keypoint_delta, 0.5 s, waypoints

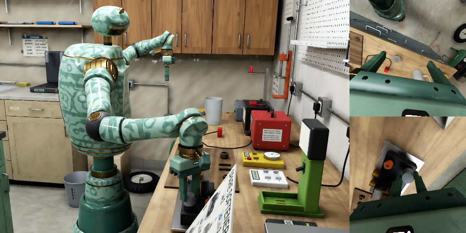R 47 445 855, 0 100 1, -80 1 -59, 31. L -42 232 1830, 0 100 0, -4 0 100, 110. Base. Camera 542, 0 24 97, 100 -1 0

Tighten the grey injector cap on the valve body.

R500499500497501452504501548 L500500500 B500500500
